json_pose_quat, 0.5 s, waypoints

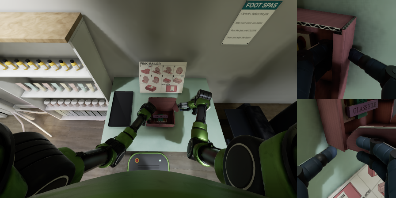R 493 -253 127, 4 68 -73, 4 73 68, 27, tips 0 -23 145, 12 22 147, -12 22 147. L 434 17 35, 1 -21 -98, 2 98 -21, 1, tips 0 9 140, 12 -9 146, -12 -10 146. Base. Head 0 60. Camera 95 0 976, 50 0 -87, 0 -100 0
{"right": {"position": [0.493, -0.253, 0.127], "rotation": [0.013, 0.027, 0.929, 0.368], "gripper": 0.027, "thumb": [0.000, -0.023, 0.145], "index": [0.012, 0.022, 0.147], "middle": [-0.012, 0.022, 0.147]}, "left": {"position": [0.434, 0.017, 0.035], "rotation": [0.004, 0.008, 0.994, -0.105], "gripper": 0.001, "thumb": [0.000, 0.009, 0.140], "index": [0.012, -0.009, 0.146], "middle": [-0.012, -0.010, 0.146]}, "base": [0.000, 0.000, 0.000], "head": [0.001, 1.047]}

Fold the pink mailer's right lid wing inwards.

{"right": {"position": [0.483, -0.220, 0.124], "rotation": [0.069, 0.170, 0.908, 0.377], "gripper": 0.029, "index": [0.012, 0.026, 0.147]}, "left": {"position": [0.433, 0.015, 0.020], "rotation": [0.001, 0.008, 0.995, -0.103], "gripper": 0.000, "thumb": [0.000, -0.014, 0.129], "index": [0.012, 0.017, 0.132], "middle": [-0.012, 0.017, 0.132]}}
